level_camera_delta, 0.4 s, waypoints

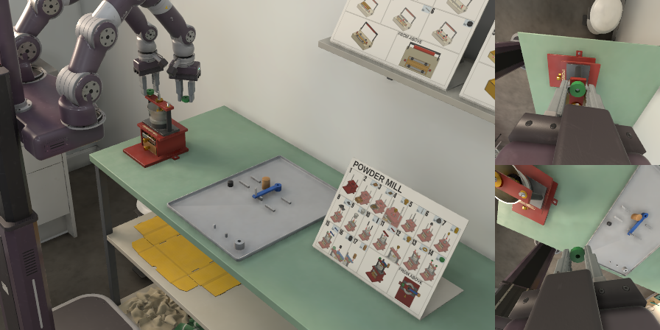R -200 1128 2271, 0 100 1, 98 0 -21, 28. L -350 1213 2501, -1 100 -1, 83 1 55, 38. Base. Camera 2276, 0 52 85, 100 0 0

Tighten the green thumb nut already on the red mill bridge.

R500500499500500500473 L501501500501395500500 B500500500
